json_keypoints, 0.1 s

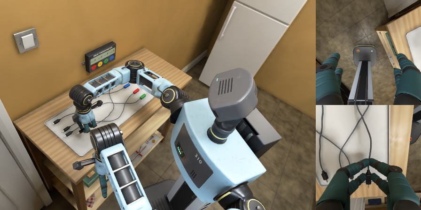R 409 -365 83, -5 -2 -100, -40 92 0, 0, tips 18 -3 129, 19 6 131, -19 11 131, -19 -11 131. L 407 -59 231, 0 0 -100, 0 -100 0, 112, tips 19 66 131, 19 -66 131, -19 -66 131, -19 66 131. Base. Camera 496 238 948, -40 -55 -74, -90 40 19
{"right": {"points": [415.2, -361.7, 203.0, 413.5, -373.7, 83.2, 405.5, -355.4, 83.2], "thumb": [18.5, -3.2, 129.4], "index": [18.6, 6.0, 130.7], "middle": [-18.6, 10.9, 130.5], "ring": [-18.6, -10.8, 130.5]}, "left": {"points": [407.5, -59.4, 351.0, 407.2, -125.1, 230.9, 407.3, 6.6, 231.1], "thumb": [18.6, 66.1, 131.0], "index": [18.6, -66.1, 131.0], "middle": [-18.6, -66.1, 131.0], "ring": [-18.6, 66.1, 131.0]}, "base": [0.0, 0.0, 0.000]}

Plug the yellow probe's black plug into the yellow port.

{"right": {"points": [390.7, -399.7, 227.2, 386.7, -411.1, 107.3, 382.2, -391.6, 107.3], "thumb": [18.6, 26.4, 105.7], "index": [18.6, -37.5, 88.0], "middle": [-18.6, -35.3, 89.6], "ring": [-18.6, 35.8, 88.6]}, "left": {"points": [407.5, -59.5, 350.9, 407.4, -125.2, 230.9, 407.4, 6.5, 231.0]}, "base": [0.1, 0.2, 0.000]}
